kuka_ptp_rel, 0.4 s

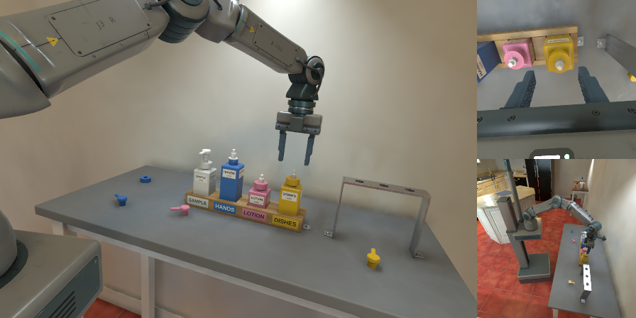R joints 28 55 -28 58 24 72 142, 560 -437 189, -1 1 -100, -26 -96 0, 58. Torso joints 569. Base. Camera -173 -339 367, 96 7 -26, 9 -99 8

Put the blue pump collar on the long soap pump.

PTP_REL {A1 -7.87, A2 -6.34, A3 1.53, A4 9.99, A5 2.19, A6 -10.41, A7 1.20}
